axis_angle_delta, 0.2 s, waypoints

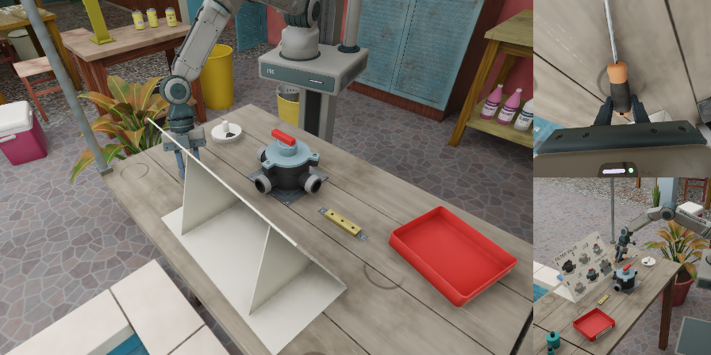R 746 34 19, 24 24 -94, -69 72 1, 31. Camera 1201 613 581, -63 -44 -65, -55 83 -3

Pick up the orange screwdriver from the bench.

position: -0.2 0.0 1.9; rotation: -0.73 0.38 0.57 0.9; gripper: 0.0
